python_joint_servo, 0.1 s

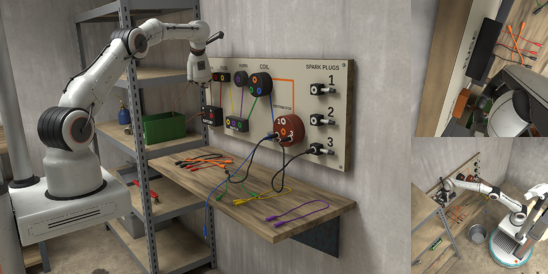R joints -27 47 44 2 74 106, 788 494 1131, 31 89 -33, -1 -34 -94, 0, tips 25 53 155, 27 78 157, 9 64 89, -14 62 79, -31 60 72. Torso joints 512. Base. Camera -118 -1049 1315, 49 83 -26, 85 -52 -7
arm.servo_j([-0.463, 0.817, 0.771, 0.041, 1.287, 1.843])
arm.gripper.move(0.000)
arm.move_thumb(0.025, 0.053, 0.155)
arm.move_index(0.027, 0.078, 0.157)
arm.move_middle(0.009, 0.064, 0.089)
arm.move_ring(-0.014, 0.062, 0.079)
arm.move_little(-0.031, 0.060, 0.072)
torso.move(0.512)
base.move(0.000, 0.000, 0.000)

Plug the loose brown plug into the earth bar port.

arm.servo_j([-0.462, 0.831, 0.747, 0.037, 1.298, 1.842])
arm.move_thumb(0.029, 0.078, 0.141)
arm.move_index(0.031, 0.053, 0.139)
arm.move_middle(0.009, 0.064, 0.088)
arm.move_ring(-0.014, 0.062, 0.078)
arm.move_little(-0.031, 0.059, 0.072)
